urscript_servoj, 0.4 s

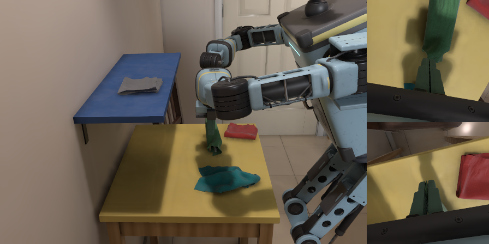R joints 96 50 -86 116 -106 85 -24, 442 -219 93, 3 1 -100, -100 0 -3, 4. L joints 108 16 -99 101 80 -74 -3, 438 -5 94, 2 -11 -99, -100 -1 -2, 0. Torso joints 427. Base. Camera 435 1187 715, 8 -90 -44, -100 -6 -5
servoj([1.6770, 0.8722, -1.4937, 2.0165, -1.8512, 1.4870, -0.4224]) # right
rq_move(246) # right
servoj([1.8777, 0.2854, -1.7322, 1.7664, 1.4006, -1.2927, -0.0599]) # left
rq_move(255) # left
set_torso([0.427])
set_base([0.000, 0.000, 0.0000])

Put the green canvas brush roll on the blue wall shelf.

servoj([1.6767, 0.8722, -1.4935, 2.0165, -1.8508, 1.4860, -0.4223]) # right
servoj([1.8407, 0.2893, -1.7079, 1.7735, 1.3829, -1.2303, -0.0561]) # left
rq_move(123) # left
